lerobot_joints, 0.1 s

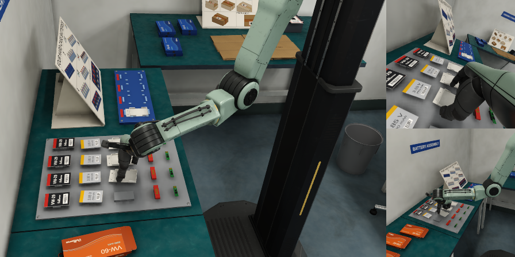R joints -29 16 74 -38 -101 128, 570 102 46, 25 -3 -97, -13 -99 0, 40, tips 19 15 149, 19 97 150, 8 52 89, -14 48 80. Torso joints 773. Base. Camera 628 1054 911, -23 -77 -59, -97 21 9
{"j1.pos": -28.6, "j2.pos": 16.0, "j3.pos": 73.9, "j4.pos": -38.2, "j5.pos": -101.0, "j6.pos": 127.6, "grip.pos": 35, "thumb_x.pos": 19.4, "thumb_y.pos": 15.4, "thumb_z.pos": 148.6, "index_x.pos": 19.4, "index_y.pos": 97.0, "index_z.pos": 150.2, "middle_x.pos": 7.6, "middle_y.pos": 52.3, "middle_z.pos": 89.5, "ring_x.pos": -13.5, "ring_y.pos": 48.3, "ring_z.pos": 79.8, "t1.pos": 772.7, "forward.pos": 0.0, "left.pos": 0.0, "turn_left.pos": 0.0}

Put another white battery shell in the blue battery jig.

{"j1.pos": -28.6, "j2.pos": 16.1, "j3.pos": 73.2, "j4.pos": -37.9, "j5.pos": -100.7, "j6.pos": 128.3, "grip.pos": 35, "thumb_x.pos": 19.4, "thumb_y.pos": 15.2, "thumb_z.pos": 148.7, "index_x.pos": 19.4, "index_y.pos": 96.7, "index_z.pos": 150.2, "middle_x.pos": 7.6, "middle_y.pos": 52.4, "middle_z.pos": 89.3, "ring_x.pos": -13.5, "ring_y.pos": 48.3, "ring_z.pos": 80.2, "t1.pos": 772.6, "forward.pos": 0.0, "left.pos": 0.0, "turn_left.pos": 0.0}
